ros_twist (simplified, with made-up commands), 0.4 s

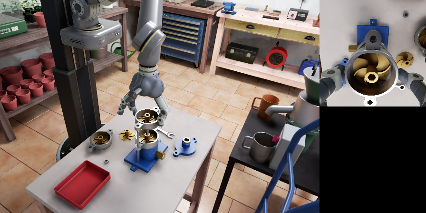R 588 -358 201, 0 0 -100, -100 9 0, 84, tips 0 -57 176, 30 97 175, 0 50 178, -30 97 175. Camera 889 -948 713, -32 75 -58, 90 42 5

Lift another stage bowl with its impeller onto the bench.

twist: {linear: {x: -0.029, y: 0.056, z: 0.099}, angular: {x: -0.01, y: -0.01, z: -0.06}}
gripper: {position: 0.069}
thumb: {thumb_x: 0.000, thumb_y: 0.000, thumb_z: 0.000}
index: {index_x: 0.000, index_y: -0.005, index_z: 0.002}
middle: {middle_x: 0.000, middle_y: 0.000, middle_z: 0.000}
ring: {ring_x: 0.000, ring_y: -0.005, ring_z: 0.003}
